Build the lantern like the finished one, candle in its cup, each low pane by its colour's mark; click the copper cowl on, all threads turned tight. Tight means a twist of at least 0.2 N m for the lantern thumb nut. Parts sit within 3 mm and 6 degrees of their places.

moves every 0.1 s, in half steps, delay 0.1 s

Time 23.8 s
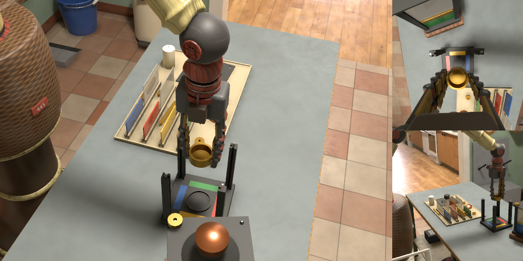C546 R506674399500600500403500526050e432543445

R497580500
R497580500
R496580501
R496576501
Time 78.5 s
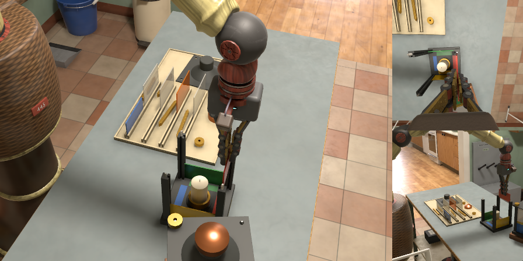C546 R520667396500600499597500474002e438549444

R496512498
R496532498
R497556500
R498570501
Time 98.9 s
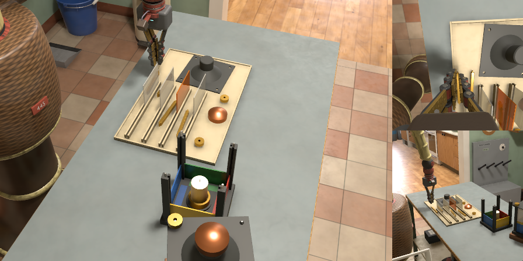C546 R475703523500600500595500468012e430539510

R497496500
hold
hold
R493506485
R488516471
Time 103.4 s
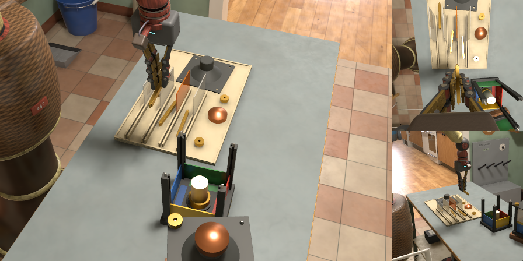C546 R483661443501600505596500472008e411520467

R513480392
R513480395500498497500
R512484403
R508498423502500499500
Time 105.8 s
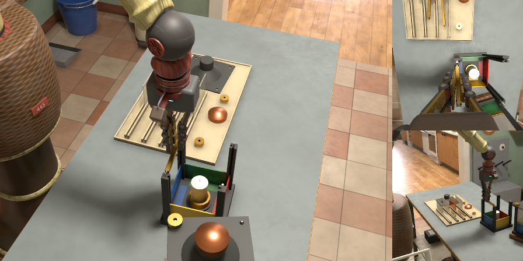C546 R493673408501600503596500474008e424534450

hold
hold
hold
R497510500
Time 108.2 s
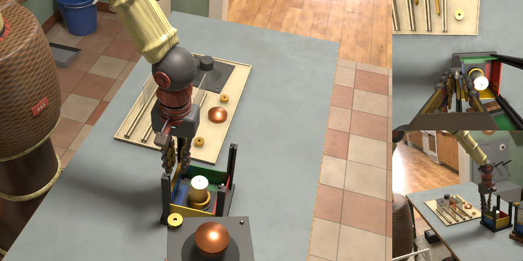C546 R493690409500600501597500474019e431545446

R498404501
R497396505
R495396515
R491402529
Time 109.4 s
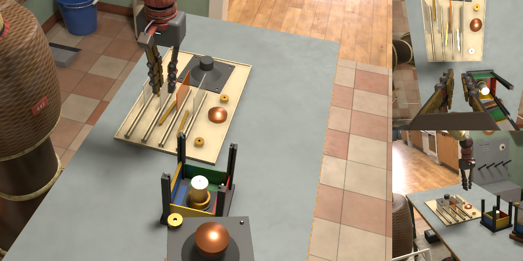C546 R484660446500600500596500471019e411519472

R474530599
R475530597503502500500
R475528597503502500500
R477528596
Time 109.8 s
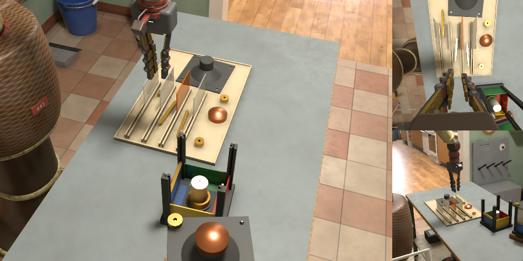C546 R479667467500600500595500469019e410519480

R476536592503502500500
R476546583503504500500
R484556561
R490562538
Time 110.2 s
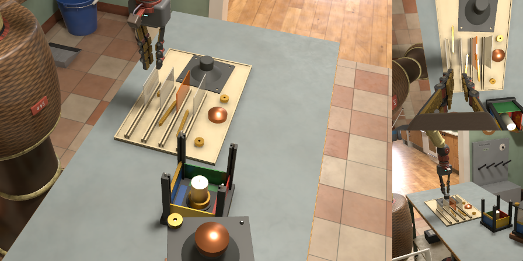C546 R475675484500600500594500467019e413520486

R495552515
R498534504
R497514500
hold
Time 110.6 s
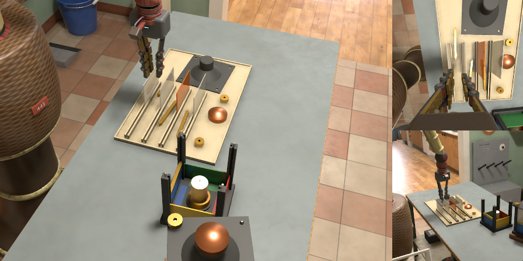C546 R475686487500600501594500467019e420526488

hold
R497498500
hold
R500504500500498500500
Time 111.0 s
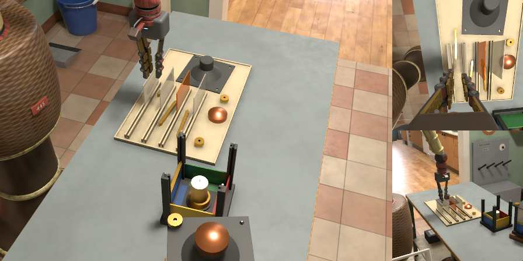C546 R475686487500600501594500467019e420527488

R500506500500496500481
R498504501
hold
hold
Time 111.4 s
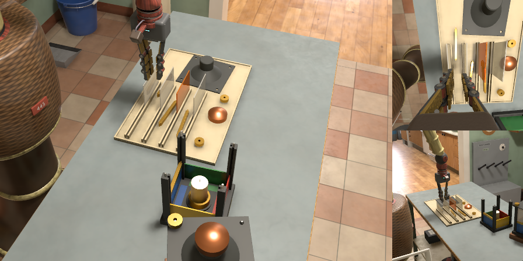C546 R475688488500600501595500469019e421528489

R496496498
hold
hold
hold
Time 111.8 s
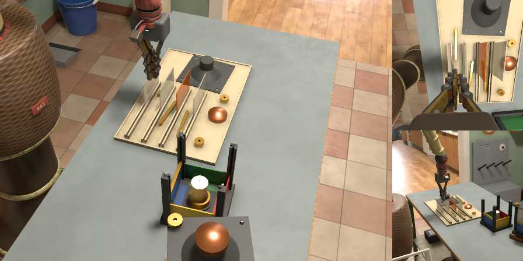C546 R475687488500600501595500469000e421527488

R497498500
R497510500
R497524500
R499542498
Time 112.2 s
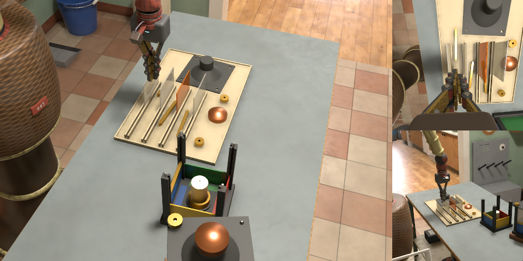C546 R475690488500600501595500469000e423529488

R497556500
R497562500499500498500
R497562500
R496552498
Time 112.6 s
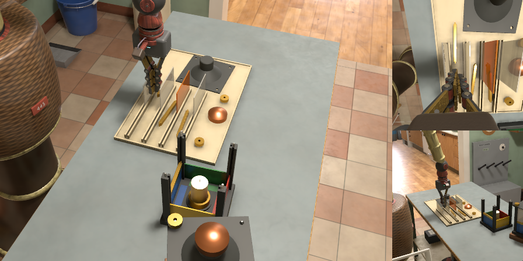C546 R475704488500600500595500469000e432539488

R496542498
R497530500
R497522500
R500508506
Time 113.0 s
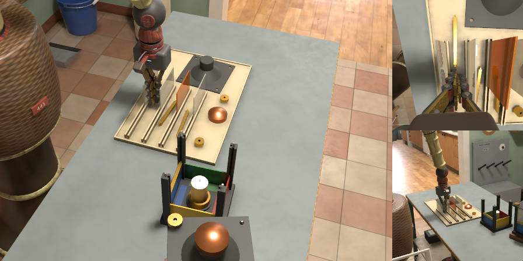C546 R475711488500600500595500469000e436544488

R501500510
R503496513
R503494513
R501478507
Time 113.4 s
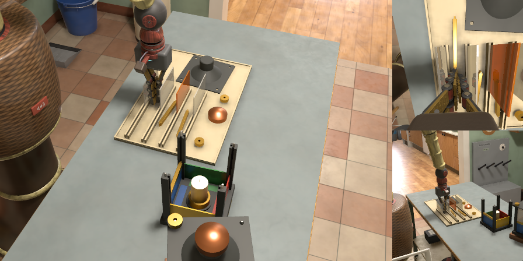C546 R476712490500600500595500469000e437545490

R498462504
R500458513
R505466530
R517476557
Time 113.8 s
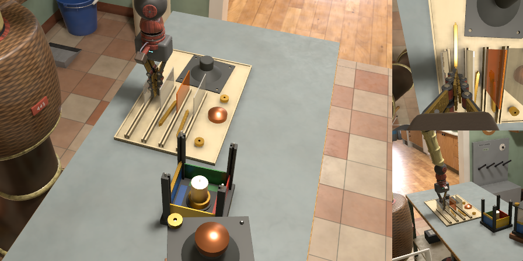C546 R477705494501600500595499469000e433540492

R524484577
R525490581
R520492572501500502519
R516492555
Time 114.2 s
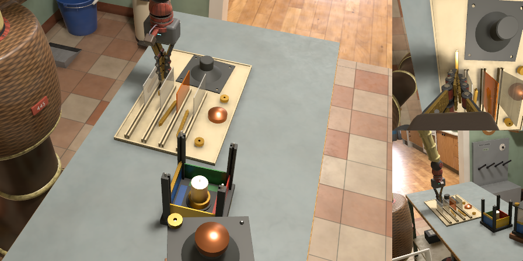C546 R482703510500600499595500469000e434540502

R510492536
R501494517
hold
hold
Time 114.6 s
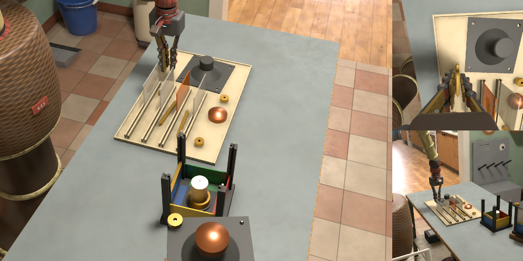C546 R484702515500600500595500469019e434541505

hold
hold
hold
R499508498500502500500
R499522498500504500500
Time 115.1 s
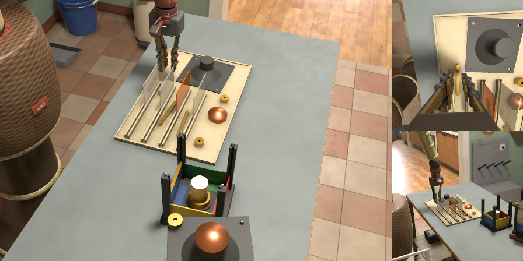C546 R484702515500600500595500469019e434541505

R497532497500506500500
R499532498500506497500
R496526498
R497518500500502500500
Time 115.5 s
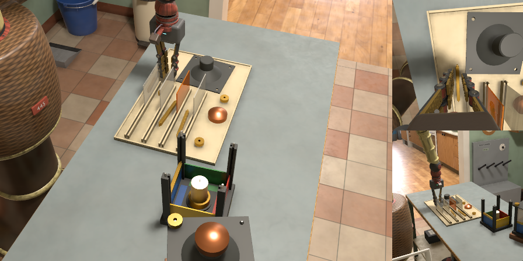C546 R484710515500600500594500465019e438546506

R496508498
hold
hold
R497496500502500499481
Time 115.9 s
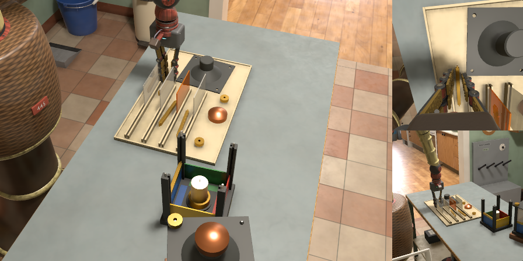C546 R484712515500600500593500464019e439548506

hold
hold
hold
hold
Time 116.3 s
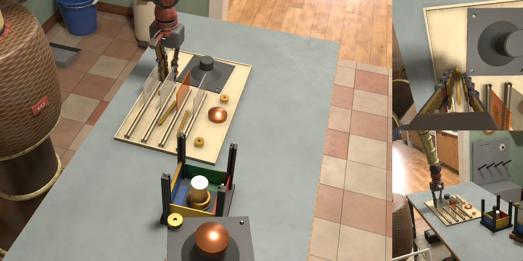C546 R484712515500600500593500464019e439548506

hold
hold
hold
hold
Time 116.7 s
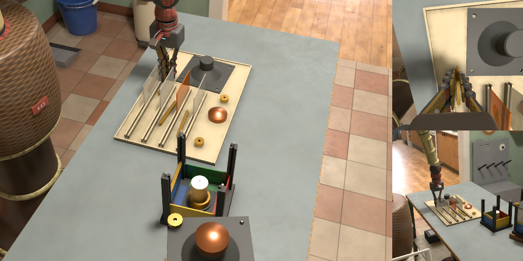C546 R484712515500600500593500464009e439548506

hold
hold
hold
R497478500
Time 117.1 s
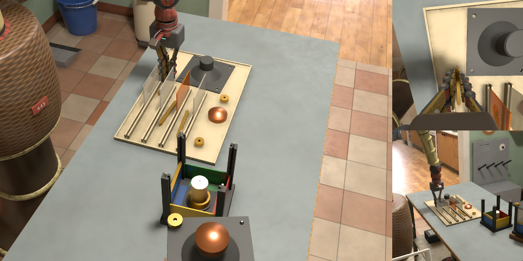C546 R484712515500600500593500464008e439548506

R497456500
R497430500
R497412497
R501396489
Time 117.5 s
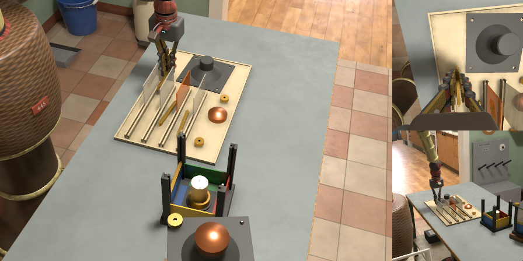C546 R484702515501600501593500464008e432538504

R505392478498500501500
R512398461
R519408442498498501500
R524424424
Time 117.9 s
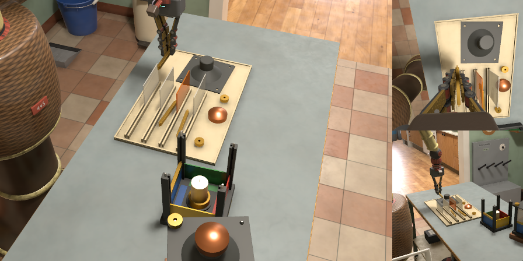C546 R486680509501600500593500464008e421526498

R528440410500498500500
R531460400500498500500
R532472396500498500500
R534478395499496498500
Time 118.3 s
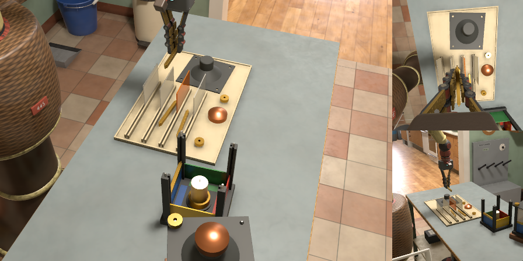C546 R492669489500600501594500466008e420524488

R534480395499496498500
R531482395502498499500
R531482395502498499500
R533482393
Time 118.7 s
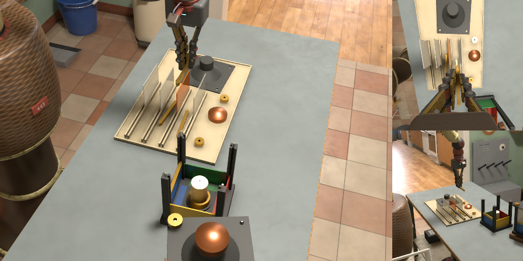C546 R500666467500600503595501468008e423526477

R534480395499498498500
R532480396500496497500
R532482396
R532482396502498499500
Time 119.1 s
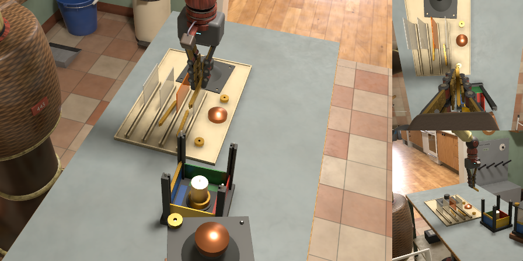C546 R508663444501600504596500470008e427530466

R532480396502498499500
R532480396
R531480397499498498500
R531482400500496497500
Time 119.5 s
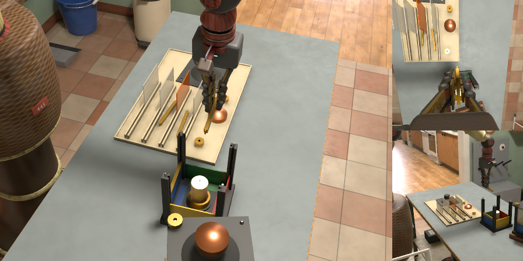C546 R516659422501600506596501472008e432537455

R529486407
R521500426502498499500
R514514446
R507526471
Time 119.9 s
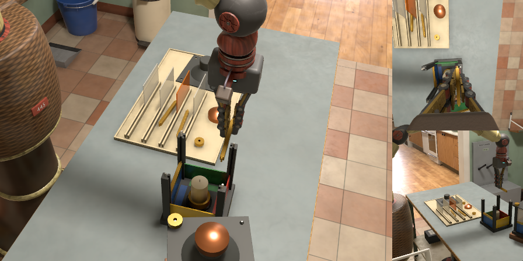C546 R522659404502600508597501474008e437547446

R501526489500500497500
R499516498
hold
hold
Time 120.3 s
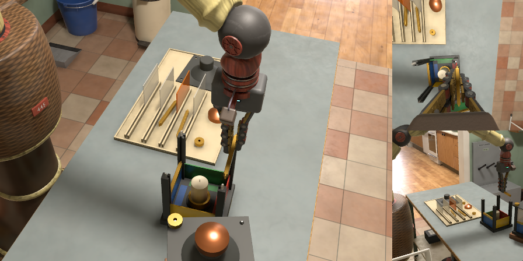C546 R523664401503600508597500474008e438549444

R494502502
R491506502503500500500
R491508502
R494508500
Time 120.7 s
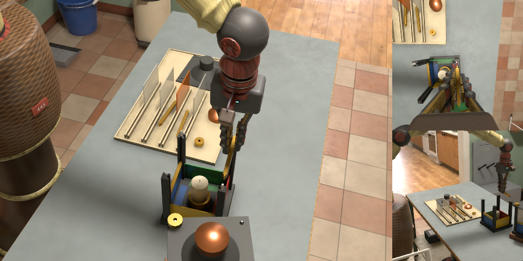C546 R522665401502600509597500474008e438549443

R496512501
R497516500
R497518500
R497518500
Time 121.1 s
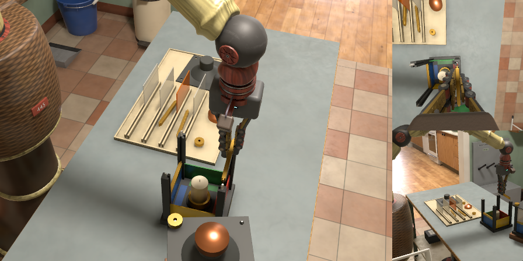C546 R522668401502600509597500474008e438551443

R497512500497500500500
R497506500493500501500
R497510503488500502500
R497514505487500503500
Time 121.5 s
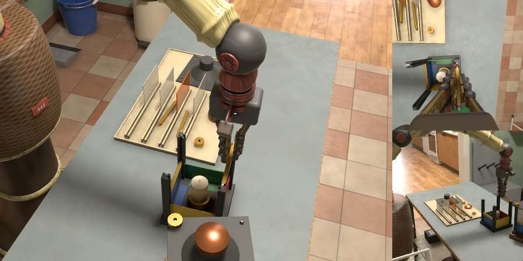C546 R522672401502600506597500474008e440552444

R497510503491500502500
hold
R497496500
hold
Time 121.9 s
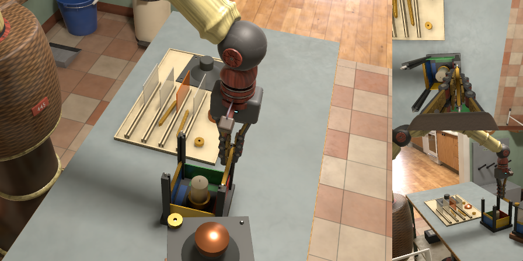C546 R522674402500600501597500474008e440552446

R497498500
R497510500
R497526500
R497546500
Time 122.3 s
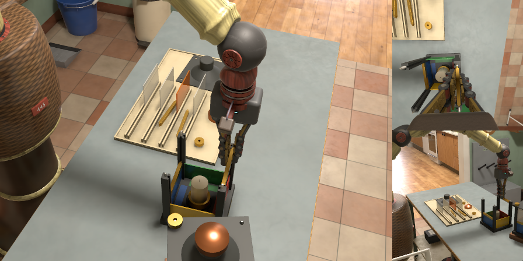C546 R522676402500600501597500474008e441554445

R497558500
R496562501
R497554500
R497540500
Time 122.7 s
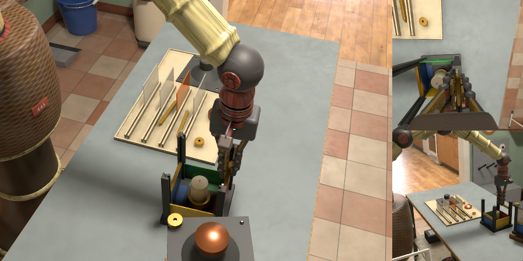C546 R522689402500600501597500474008e445562443

R497526500
R494516500
R496514498500500500511
R497506500
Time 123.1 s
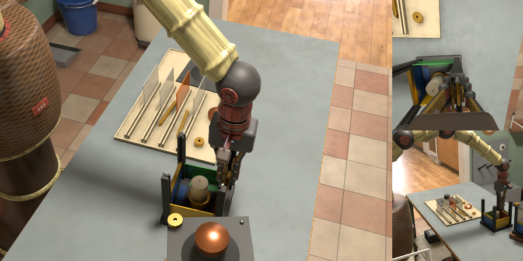C546 R522695402500600501597500474008e446565443

hold
Re509506495
hold
hold
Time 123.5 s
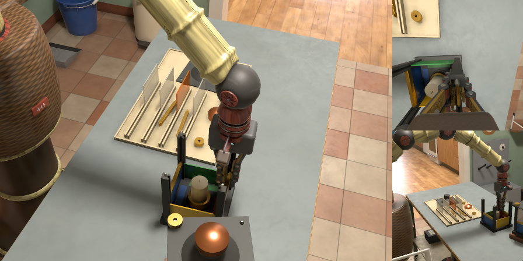C546 R522696402500600501597500474015e446565442

hold
hold
R497478500
R497456500
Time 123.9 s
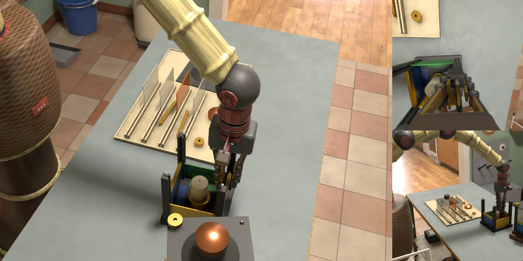C546 R522696402500600501597500474019e446564443

R497430500
R496414501
R497396500
R497390505
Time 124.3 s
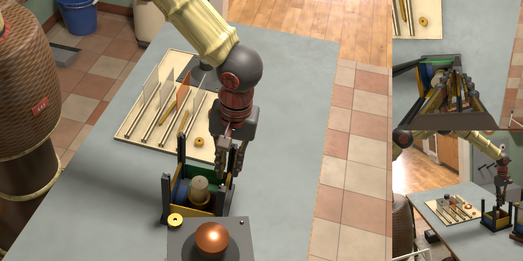C546 R522684402500600501597500474019e443557444

R496394520500502500500
R494402536500502500539
R494424561
R492450580
